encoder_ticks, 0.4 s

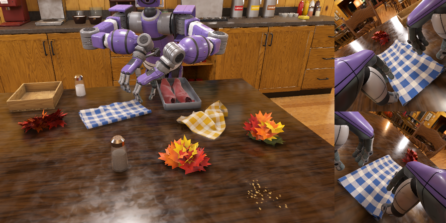R joints 118 10 -91 103 45 -106 118, 533 38 827, 10 4 -99, 87 -49 6, 31, tips 15 24 124, 21 70 125, 4 70 125, -12 70 122. L joints 113 44 -80 81 103 -55 -26, 616 126 827, -4 -10 -99, -54 84 -6, 31, tips 15 -24 124, 21 -70 126, 4 -70 125, -13 -70 122. Torso joints 291. Base. Camera 1579 467 1258, -87 -22 -44, -25 97 0
3389,2167,1018,3217,2560,837,3389,31,15,24,124,21,70,125,4,70,125,-12,70,122,3338,2547,1142,2969,3216,1421,1753,31,15,-24,124,21,-70,126,4,-70,125,-13,-70,122,291,0,0,2048

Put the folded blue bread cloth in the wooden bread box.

3375,2165,1007,3206,2549,853,3385,31,15,23,124,21,70,125,4,69,125,-12,70,122,3334,2548,1120,2977,3211,1443,1750,31,15,-24,124,21,-70,126,4,-70,125,-13,-71,122,291,0,0,2048
